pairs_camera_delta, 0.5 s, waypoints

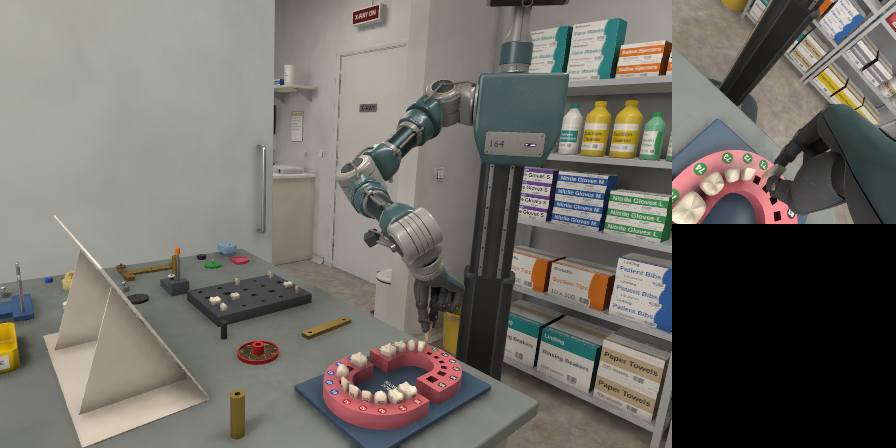R 183 193 833, -3 98 20, 66 -13 74, 2, tips 15 34 124, 16 57 126, 7 45 63, -10 43 56, -22 41 51. Base. Camera 459, 4 -98 -21

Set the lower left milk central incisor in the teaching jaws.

position x=+6 y=+32 z=+6 rotation rx=+0.0 ry=-0.1 rz=+0.6 grip=-2 thumb thumb_x=+1 thumb_y=+8 thumb_z=-2 index index_x=+2 index_y=-7 index_z=-3 ring ring_x=+0 ring_y=-1 ring_z=+0 little little_x=+1 little_y=+0 little_z=+1 | base forward=+0 left=+0 turn_left=+0.0
